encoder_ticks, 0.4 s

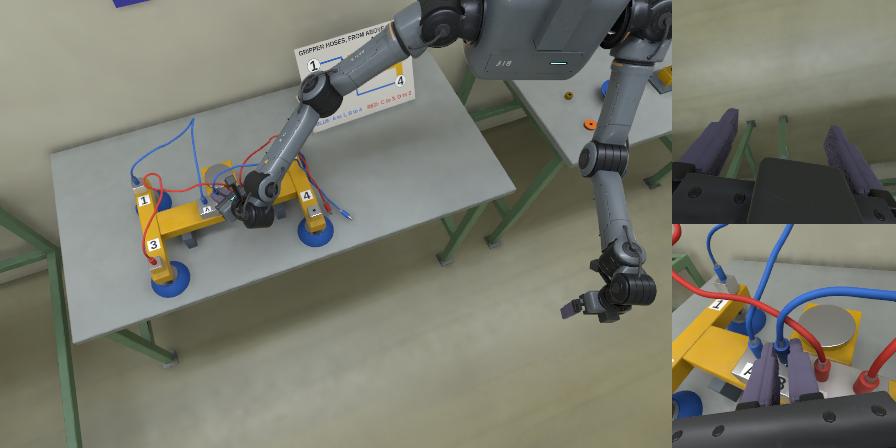R joints 9 55 -6 52 -25 -91 -44, 263 -828 183, -56 -67 -48, -77 64 0, 15. L joints 35 -4 -7 64 4 -99 3, 618 177 179, 0 0 -100, 0 -100 0, 94. Torso joints 577. Base. Camera 911 -497 1335, -43 1 -90, 1 100 1
2147,2673,1985,2638,1760,1010,1542,15,2445,2004,1972,2778,2097,918,2087,94,577,0,0,2048

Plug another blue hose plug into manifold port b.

2158,2668,1969,2619,1767,1022,1540,0,2445,2005,1972,2779,2097,918,2087,94,577,0,0,2048
